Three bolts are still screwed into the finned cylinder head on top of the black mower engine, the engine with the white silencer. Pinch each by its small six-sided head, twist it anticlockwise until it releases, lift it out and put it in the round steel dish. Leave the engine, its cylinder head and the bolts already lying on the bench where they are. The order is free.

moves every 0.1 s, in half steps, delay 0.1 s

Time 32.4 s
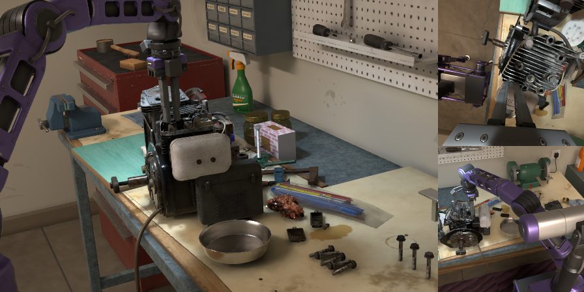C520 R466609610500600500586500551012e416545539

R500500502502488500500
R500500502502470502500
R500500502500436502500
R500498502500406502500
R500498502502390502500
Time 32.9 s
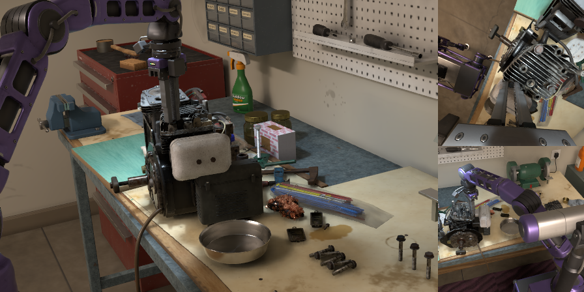C520 R466609610500600499564500577012e417545538

R500498500502386502500
R500498500502386502500
R498498500502388502500
R500498500502388502500
R500498498502388500500
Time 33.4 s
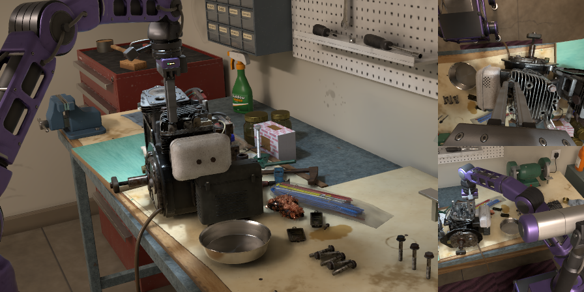C520 R466609610500600500465500594012e421544535

R500498498502386500500
R500498498500386500500
R500498498500388502500
R500498496500388502500
R500498496500388500500
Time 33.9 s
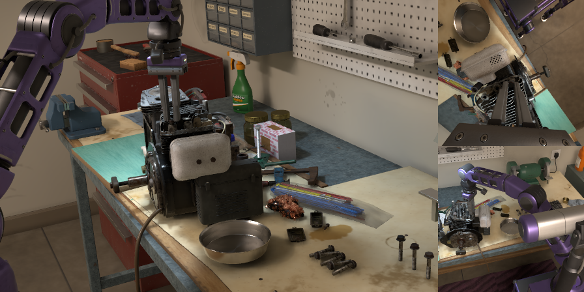C520 R466609610500600500401500516012e426544533

R502498496502386500500
R502498496502386502500
R502498496500388500500
R502498496500388500500
R504498496500388500500
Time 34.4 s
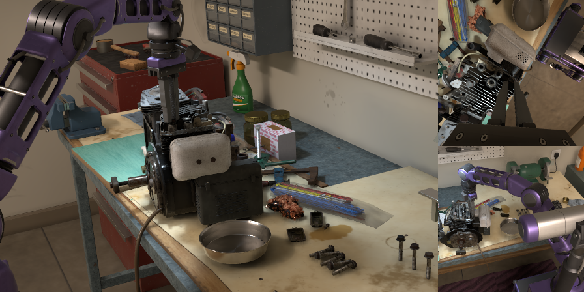C520 R466609610500600500437500422012e430544530

R504498498502388500500
R504498498502390500500
R504498498502404500500
R504498498502422500500
R504498498502456500500
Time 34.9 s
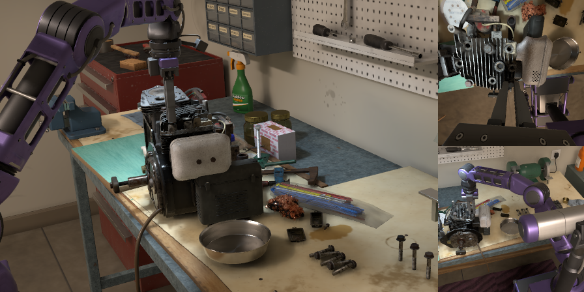C520 R466609610500600500528500404012e435546528

hold
R504498500500498498500
hold
hold
R504498500500534498510
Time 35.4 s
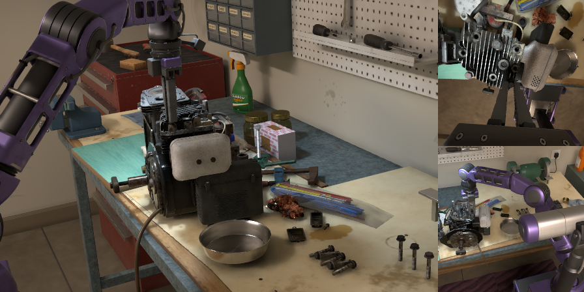C520 R466609610499600500541500409012e436546528

R504498500500568498509
R500500500498594500500
R500502500498610500500
R500502500498618500500
R500500500498618498500
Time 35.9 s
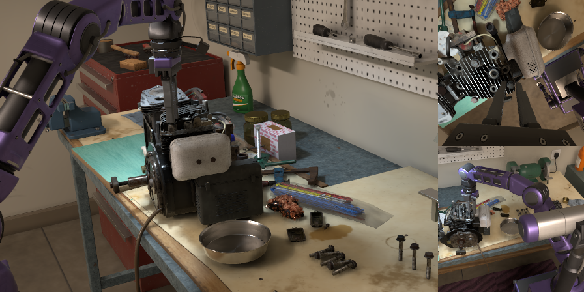C520 R466609610500600500468500405021e433545529

R500500500498618498500
R500500500498618500500
R500500500500618500500
R500502502498618500500
R500500500498618500500
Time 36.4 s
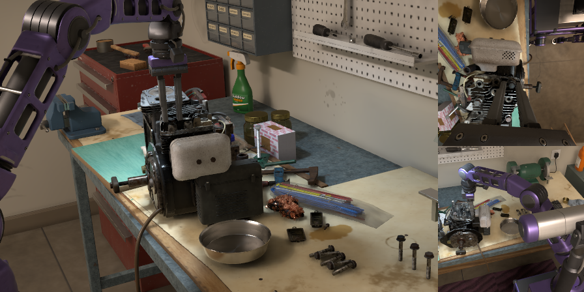C520 R466609610500600500403500475021e428544531

R500502500498618498500
R498500500498618498500
R498500500498618500500
R502500500500618500500
R500500500500618498500
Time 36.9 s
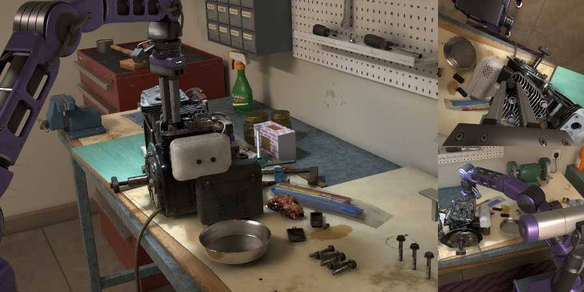C520 R466609610500600500442500582021e424544534

R500500500498618500500e477502514
R500502500498618500500
R500502500498618500500
R500500498500618498500
R500500500500618498500
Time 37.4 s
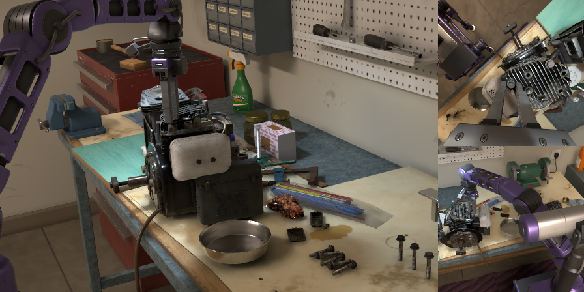C520 R466609610500600500546500589021e419544537

R500500500498618498500
R502500500498618500500
R500500500500612500500
R500500500500582498500
R500500500500546500479
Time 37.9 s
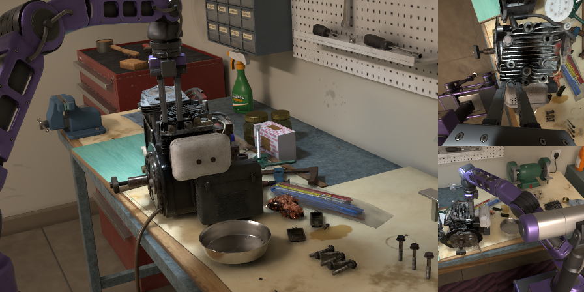C520 R466609610500600500600500504021e415545540

R500500500500508500500
R500500500500476500500
R502500500500434500500
R502500500500400500500
R502500500502384500500
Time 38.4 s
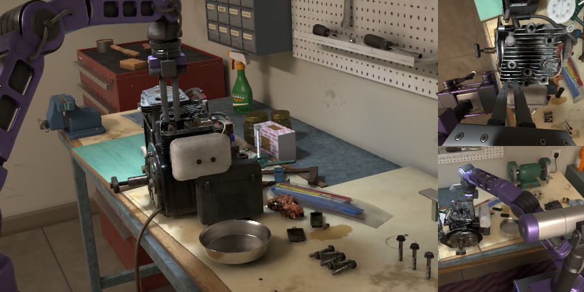C520 R466609610500600500597500525012e415545540

R502500500502382500500
R500500500502382502500
R500500500500382502500
R500500500500382500500
R500500500502382500500
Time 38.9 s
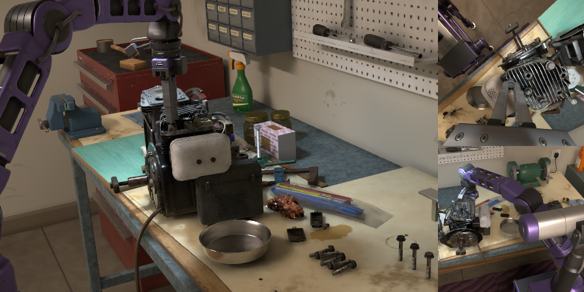C520 R466609610500600500522500598012e419544537

R500500500502382502500
R500500500500382502500
R500500498500382502500
R500500498502382502500
R500500498502382502500
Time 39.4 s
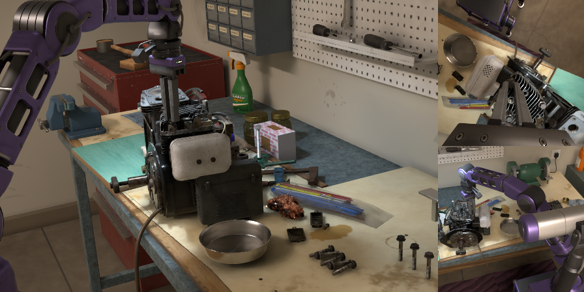C520 R466609610500600500423500564012e424544534

R502500498500382500500
R502498498500382500500
R502498498502384500500
R502498498502382500500
R502498498500382500500
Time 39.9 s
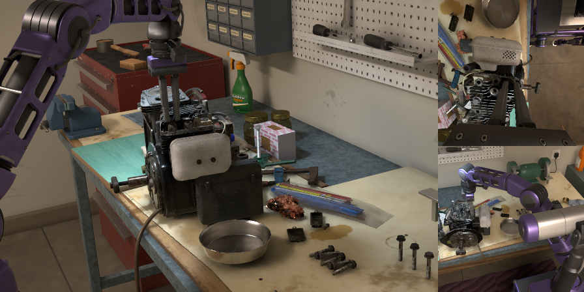C520 R466609610500600500408500461012e428544531

R502498498500382500500
R502498498502382502500
R502498498502382502500e512504495
R502498498502386500500
R502498498502400500500
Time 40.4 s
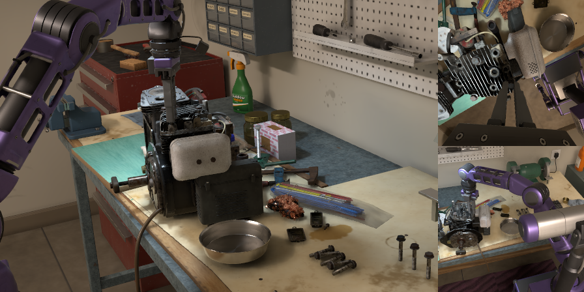C520 R466609610500600500493500400012e433545529

R502498498502420500500
R502498498500454500500
R502498498500484500500
hold
hold
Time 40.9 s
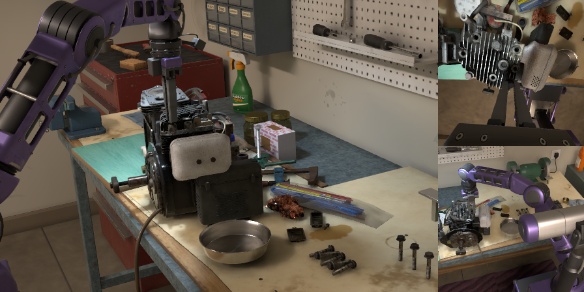C520 R466609610500600500541500409012e435546528

R502498498500534500510
R502498498500568498509
R500500500498594498500
R498502502498610500500
R500502502498616500500
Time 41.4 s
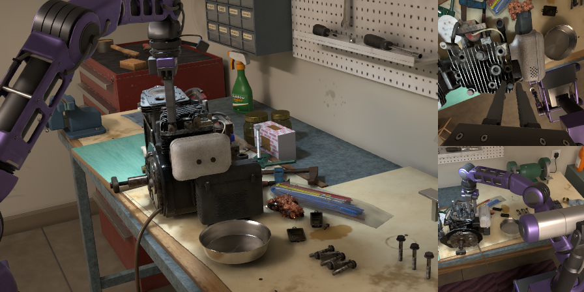C520 R466609610500600500489500401021e433545529

R500500500498618500500
R500500502498618500500
R500498500500618498500
R500498500500618498500
R500500500498618500500
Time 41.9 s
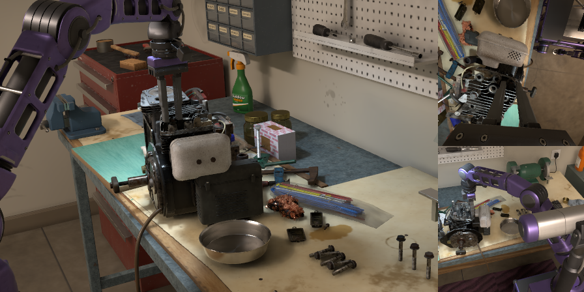C520 R466609610500600500406500465021e428544531

R500502500498618500500
R500502500498618500500
R498498500500618500500
R500502500498618500500
R500500500498618500500
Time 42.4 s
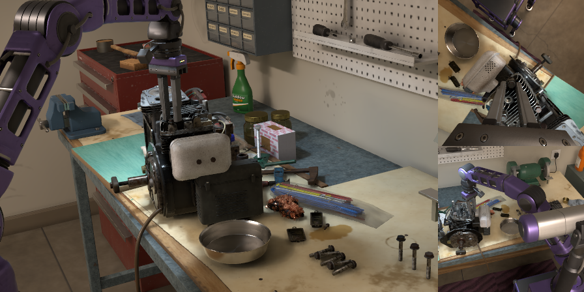C520 R466609610500600500426500567021e424544533

R500500500498618498500
R500500500498618498500
R500500500500618500500
R502500500500618500500
R500500500498618498500
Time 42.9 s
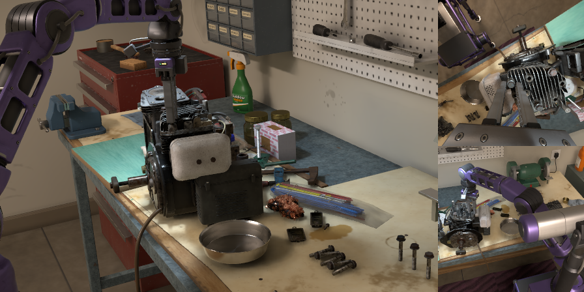C520 R466609610500600500526500597021e420544536

R498500500498618498500
R500500500500618498500
R500500500500618500500
R500500502500612500500
R500500500500582498500
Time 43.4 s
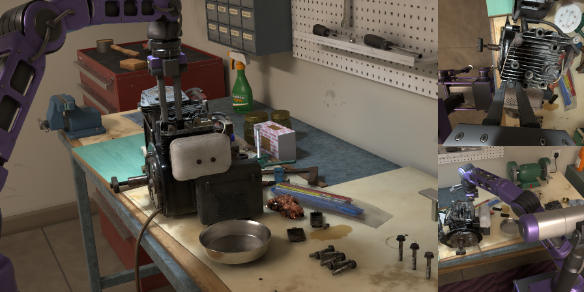C520 R466609610500600500598500521021e416545539

R500500500500546498479
R500500500500508500500
R500502500500476502500
R502502500500434500500
R502502500500400500500
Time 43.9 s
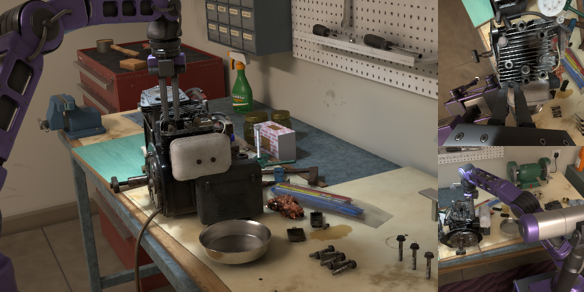C520 R466609610500600500600500506012e414545539

R502502500500384502500
R500502500500382502500
R500502500502382502500
R500502500502382502500
R500502500502382502500
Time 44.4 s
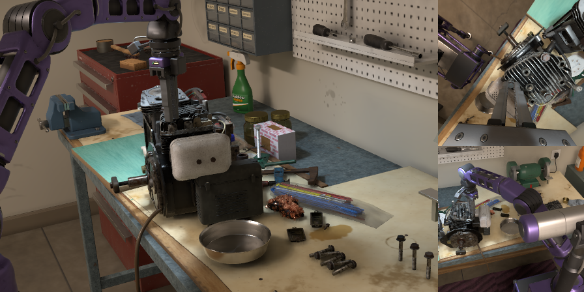C520 R466609610500600500543500590012e419544537

R500502500500382500500e511500493
R500502500500382500500
R500502500502382502500
R500502500502382502500
R500500500500382500500
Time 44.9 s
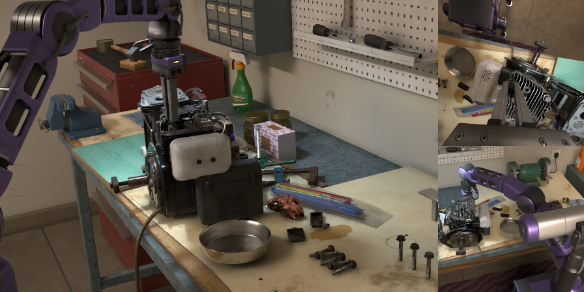C520 R466609610500600500448500585012e423544534

R500500500500382500500
R500500500502382502500
R500500500502382502500
R500500500502382502500
R500500500502382500500
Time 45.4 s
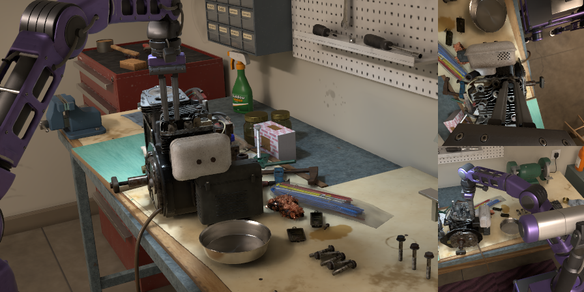C520 R466609610500600500402500482012e427544532

R500500500502382500500
R500500500502382502500
R500500500502382502500
R500500500502382500500
R500500500502386500500
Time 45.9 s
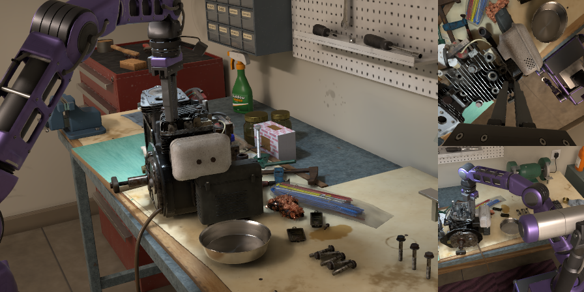C520 R466609610500600500471500404012e432545530

R500500500502400500500
R500500500502420500500
R500500500502454500500
R500500500500482500500
hold
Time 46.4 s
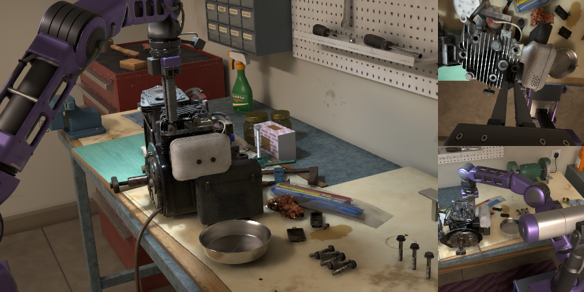C520 R466609610500600500540500408012e435546528

hold
R500500500500534500510
R500500500500568500509
R500500500498592500500
R500500500498608500500
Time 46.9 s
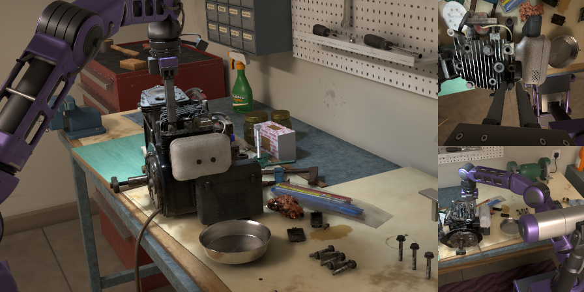C520 R466609610500600500509500400021e434545528

R500502500498616500500
R500500498498618500500
R500500500498618498500
R502500500498618498500
R500500500500618500500
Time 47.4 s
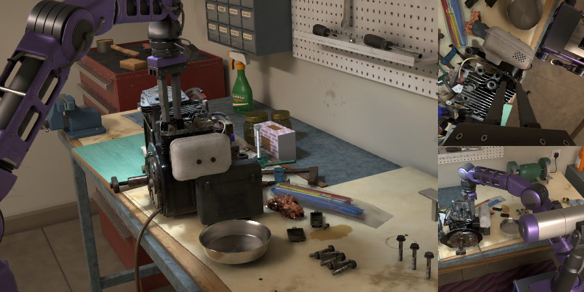C520 R466609610500600500417500445021e430544531

R500500500500618500500
R500500500498618498500
R500500502498618500500
R500500500498618500500
R500500498498618500500
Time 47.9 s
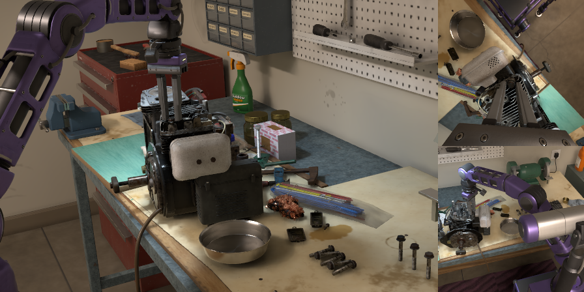C520 R466609610500600500413500549021e426544533

R500500500498618498500
R500500500500618498500e477498512
R500500500500618500500
R500500500500618500500
R502502500498618500500
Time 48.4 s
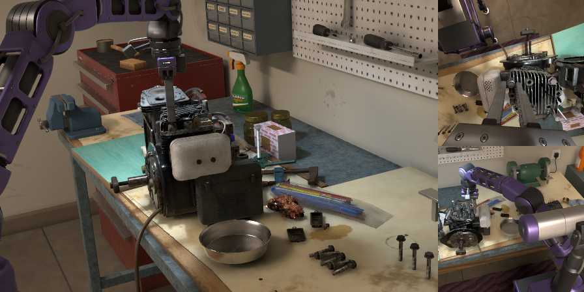C520 R466609610500600500504500600021e420544535

R500500502498618500500
R500500500498618498500
R500500500498618498500
R498500500500618498500
R500500500500612498500
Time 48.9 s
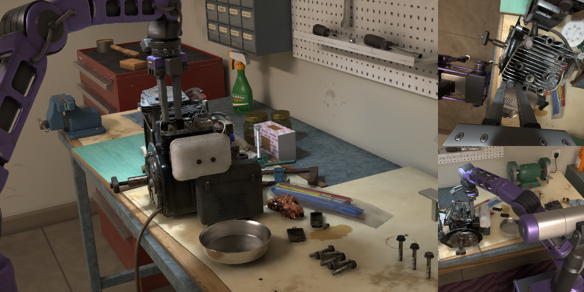C520 R466609610500600500591500542021e416545539

R500500500500582500500
R500502500500546500479
R500500500500508500500
R500498500500476500500
R502498500500434500500
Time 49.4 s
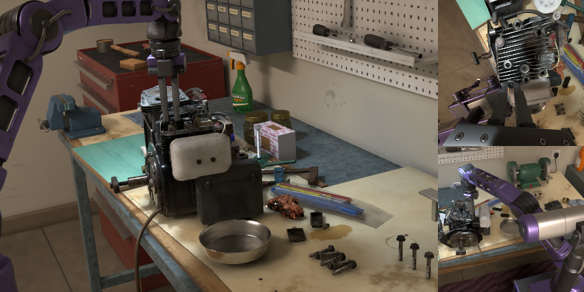C520 R466609610500600500600500496012e414545540

R502498500502400500500
R502498500502384502500
R500498500502382500500
R500498500502382500500
R500498500500382502500
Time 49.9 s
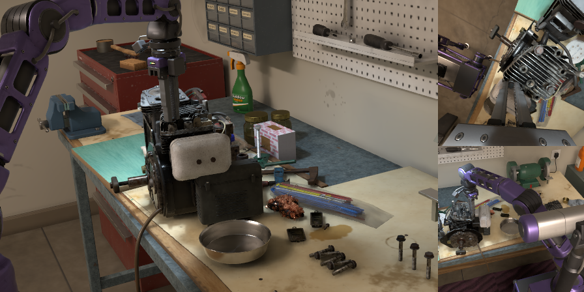C520 R466609610500600500561500579012e417544537

R500498500500384502500
R500498500502382502500
R500498500502382502500
R500498500502382500500
R500498500502382500500
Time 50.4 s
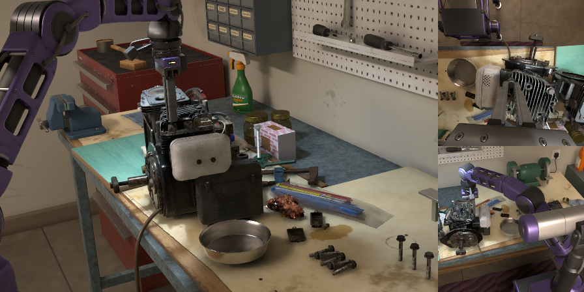C520 R466609610500600500458500591012e422544535

R500498500500382502500
R500498500500382502500
R500498498502382500500e509498493
R500498498502382500500
R500498498502382502500
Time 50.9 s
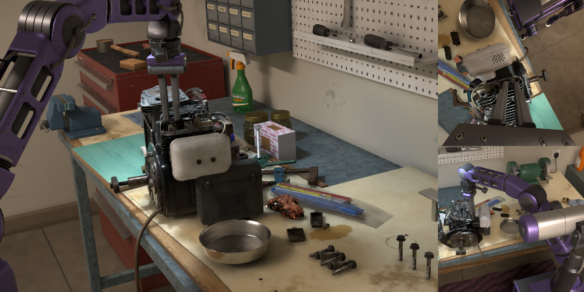C520 R466609610500600500400500504012e426544533

R500498498502382502500
R500498498502382500500
R500498500500382500500
R500498500500382500500
R500498500502382502500
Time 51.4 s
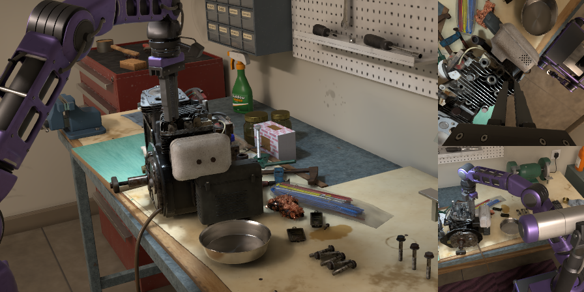C520 R466609610500600500451500413012e430545530

R500498500502386502500
R500498500502400502500
R500498500502420500500
R500498500502452500500
hold
